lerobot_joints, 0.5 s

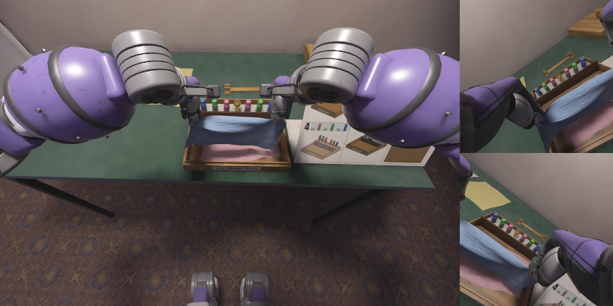R joints 86 46 -62 129 40 -95 69, 475 -119 964, 1 0 -100, 100 0 1, 0, tips 16 33 124, 22 46 124, 5 46 125, -12 47 122. L joints 89 41 -66 128 39 -97 73, 476 88 962, 1 -1 -100, -100 1 -1, 0, tips 17 -38 124, 21 -50 125, 3 -46 125, -12 -47 122. Torso joints 427. Base. Head 0 58. Camera 157 0 1295, 53 0 -85, 0 -100 0
{"right_j1.pos": 85.8, "right_j2.pos": 45.6, "right_j3.pos": -62.3, "right_j4.pos": 129.1, "right_j5.pos": 40.1, "right_j6.pos": -95.1, "right_j7.pos": 69.4, "right_grip.pos": 0, "right_thumb_x.pos": 15.7, "right_thumb_y.pos": 32.7, "right_thumb_z.pos": 123.7, "right_index_x.pos": 21.9, "right_index_y.pos": 46.2, "right_index_z.pos": 124.3, "right_middle_x.pos": 5.0, "right_middle_y.pos": 45.8, "right_middle_z.pos": 124.9, "right_ring_x.pos": -12.4, "right_ring_y.pos": 47.2, "right_ring_z.pos": 121.8, "left_j1.pos": 88.5, "left_j2.pos": 40.5, "left_j3.pos": -66.2, "left_j4.pos": 127.5, "left_j5.pos": 38.9, "left_j6.pos": -96.8, "left_j7.pos": 72.7, "left_grip.pos": 0, "left_thumb_x.pos": 16.5, "left_thumb_y.pos": -38.1, "left_thumb_z.pos": 124.3, "left_index_x.pos": 21.4, "left_index_y.pos": -49.8, "left_index_z.pos": 125.5, "left_middle_x.pos": 2.6, "left_middle_y.pos": -45.5, "left_middle_z.pos": 125.2, "left_ring_x.pos": -12.4, "left_ring_y.pos": -47.1, "left_ring_z.pos": 121.7, "t1.pos": 427.5, "forward.pos": 0.0, "left.pos": 0.0, "turn_left.pos": 0.0, "pan.pos": 0.0, "tilt.pos": 58.0}

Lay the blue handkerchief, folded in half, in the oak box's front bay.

{"right_j1.pos": 80.2, "right_j2.pos": 49.0, "right_j3.pos": -64.1, "right_j4.pos": 133.7, "right_j5.pos": 34.7, "right_j6.pos": -93.7, "right_j7.pos": 72.9, "right_grip.pos": 0, "right_thumb_x.pos": 17.7, "right_thumb_y.pos": 59.7, "right_thumb_z.pos": 112.7, "right_index_x.pos": 19.1, "right_index_y.pos": 31.6, "right_index_z.pos": 117.0, "right_middle_x.pos": 5.0, "right_middle_y.pos": 38.0, "right_middle_z.pos": 120.5, "right_ring_x.pos": -12.4, "right_ring_y.pos": 47.2, "right_ring_z.pos": 121.8, "left_j1.pos": 83.9, "left_j2.pos": 40.0, "left_j3.pos": -69.6, "left_j4.pos": 130.4, "left_j5.pos": 33.0, "left_j6.pos": -96.3, "left_j7.pos": 75.4, "left_grip.pos": 0, "left_thumb_x.pos": 18.7, "left_thumb_y.pos": -66.5, "left_thumb_z.pos": 111.4, "left_index_x.pos": 19.5, "left_index_y.pos": -31.8, "left_index_z.pos": 117.5, "left_middle_x.pos": 4.7, "left_middle_y.pos": -38.2, "left_middle_z.pos": 121.0, "left_ring_x.pos": -12.4, "left_ring_y.pos": -47.2, "left_ring_z.pos": 121.7, "t1.pos": 427.5, "forward.pos": 0.0, "left.pos": -0.1, "turn_left.pos": 0.0, "pan.pos": 0.0, "tilt.pos": 58.0}
